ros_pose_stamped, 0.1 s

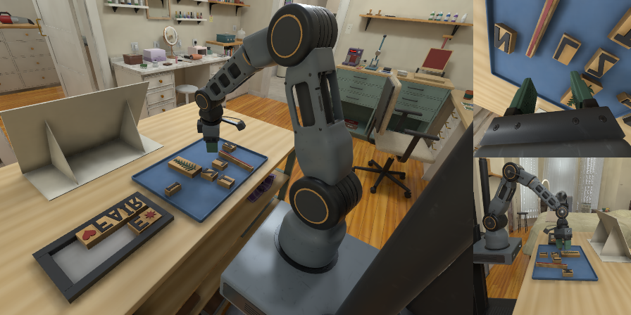R 483 -136 940, 9 -21 -97, -60 77 -22, 58. Base. Camera 29 413 1351, 45 -71 -55, -81 -58 8
pose: {position: {x: 0.4835, y: -0.1358, z: 0.9401}, orientation: {x: -0.320, y: 0.941, z: -0.113, w: 0.010}}
gripper: {position: 0.0576}
base: {forward: 0.0000, left: 0.0000, turn_left: 0.000}

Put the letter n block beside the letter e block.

pose: {position: {x: 0.4921, y: -0.2003, z: 0.9345}, orientation: {x: -0.499, y: 0.848, z: -0.170, w: -0.065}}
base: {forward: 0.0001, left: 0.0000, turn_left: 0.000}
